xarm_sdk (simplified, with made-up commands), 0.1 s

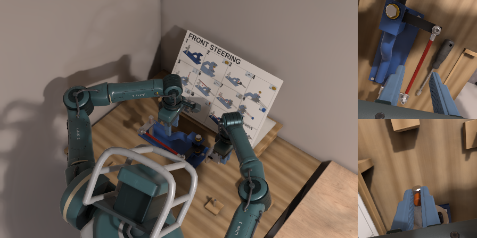R 551 74 104, 0 1 -100, -100 -2 0, 11. L 472 261 203, 0 0 -100, -98 -17 0, 38. Base. Camera -382 -438 1533, 51 40 -76, 64 -77 2
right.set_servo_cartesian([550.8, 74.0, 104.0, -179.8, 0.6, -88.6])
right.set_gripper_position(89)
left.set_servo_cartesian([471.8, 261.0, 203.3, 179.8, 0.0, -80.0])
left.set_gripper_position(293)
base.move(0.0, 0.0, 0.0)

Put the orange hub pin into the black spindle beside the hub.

right.set_servo_cartesian([551.0, 73.0, 106.0, -179.7, 0.4, -88.7])
right.set_gripper_position(0)
left.set_servo_cartesian([472.3, 261.0, 203.3, 179.8, 0.0, -80.0])
base.move(0.0, 0.1, 0.0)
